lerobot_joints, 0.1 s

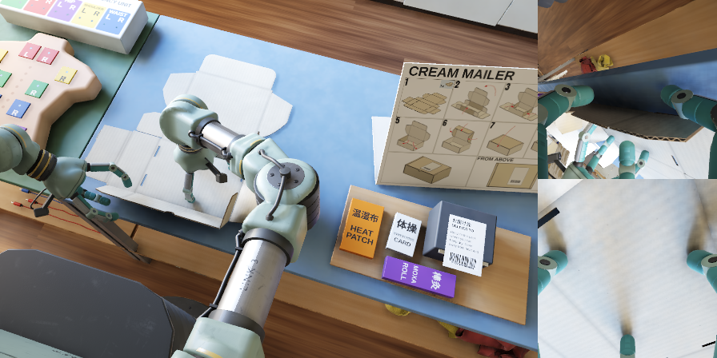R joints 74 9 -102 73 103 -85 -27, 518 -11 16, 0 1 -100, -49 87 1, 124, tips 0 -70 147, 61 35 146, -61 35 147. L joints 51 58 -83 113 102 -46 -34, 384 143 48, 4 -67 -74, -5 74 -67, 73, tips 0 45 146, 38 -23 146, -39 -23 146. Torso joints 348. Base. Camera 166 -278 921, 39 11 -92, 29 -96 1
{"right_j1.pos": 73.8, "right_j2.pos": 9.0, "right_j3.pos": -101.7, "right_j4.pos": 72.8, "right_j5.pos": 103.1, "right_j6.pos": -85.1, "right_j7.pos": -27.4, "right_grip.pos": 87, "right_thumb_x.pos": 0.0, "right_thumb_y.pos": -70.2, "right_thumb_z.pos": 146.6, "right_index_x.pos": 60.8, "right_index_y.pos": 34.6, "right_index_z.pos": 146.4, "right_middle_x.pos": -60.5, "right_middle_y.pos": 35.3, "right_middle_z.pos": 146.8, "left_j1.pos": 50.6, "left_j2.pos": 57.6, "left_j3.pos": -83.0, "left_j4.pos": 112.6, "left_j5.pos": 102.4, "left_j6.pos": -46.3, "left_j7.pos": -34.3, "left_grip.pos": 51, "left_thumb_x.pos": 0.0, "left_thumb_y.pos": 44.6, "left_thumb_z.pos": 146.2, "left_index_x.pos": 38.2, "left_index_y.pos": -22.7, "left_index_z.pos": 146.2, "left_middle_x.pos": -38.5, "left_middle_y.pos": -22.7, "left_middle_z.pos": 146.2, "t1.pos": 347.8, "forward.pos": 0.0, "left.pos": 0.0, "turn_left.pos": 0.0}

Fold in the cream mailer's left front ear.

{"right_j1.pos": 72.4, "right_j2.pos": 8.4, "right_j3.pos": -102.2, "right_j4.pos": 71.4, "right_j5.pos": 101.9, "right_j6.pos": -84.2, "right_j7.pos": -28.2, "right_grip.pos": 90, "right_thumb_x.pos": 0.0, "right_thumb_y.pos": -69.3, "right_thumb_z.pos": 146.7, "right_index_x.pos": 59.8, "right_index_y.pos": 36.5, "right_index_z.pos": 147.4, "right_middle_x.pos": -66.0, "right_middle_y.pos": 36.7, "right_middle_z.pos": 146.8, "left_j1.pos": 50.8, "left_j2.pos": 57.5, "left_j3.pos": -82.9, "left_j4.pos": 112.2, "left_j5.pos": 103.1, "left_j6.pos": -46.6, "left_j7.pos": -34.6, "left_grip.pos": 52, "left_thumb_x.pos": 0.0, "left_thumb_y.pos": 44.9, "left_thumb_z.pos": 146.2, "left_index_x.pos": 38.5, "left_index_y.pos": -22.9, "left_index_z.pos": 146.3, "left_middle_x.pos": -38.8, "left_middle_y.pos": -22.9, "left_middle_z.pos": 146.3, "t1.pos": 347.2, "forward.pos": 0.1, "left.pos": -0.2, "turn_left.pos": 0.0}
